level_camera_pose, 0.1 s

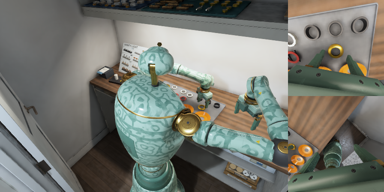R 437 685 597, -1 100 -1, 24 -1 -97, 110. L 343 885 952, -1 100 0, 44 0 -90, 70. Base. Camera 1772, -7 63 78, 99 10 0
R609671399499600499524499403110 L586721488499600500544500410070 B500500500

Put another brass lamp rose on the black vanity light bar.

L586723488
